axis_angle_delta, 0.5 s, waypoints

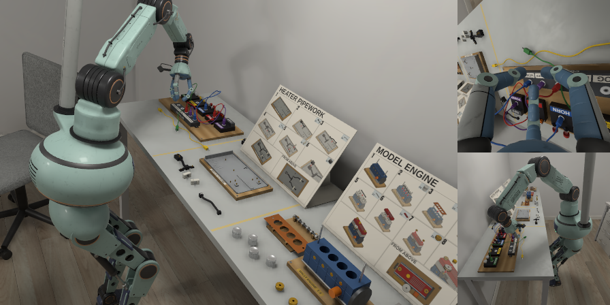R 370 265 110, -27 -50 -82, 62 56 -55, 26, tips 0 -21 147, 18 10 147, -18 10 146. Base. Camera -364 -1293 807, 48 73 -48, 86 -50 9

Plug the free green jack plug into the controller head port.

position: -3.7 -5.8 -3.4; rotation: 0.36 0.17 0.92 30.1; thumb: 0.0 0.0 0.0; index: 0.0 0.0 0.0; middle: 0.0 0.0 0.0
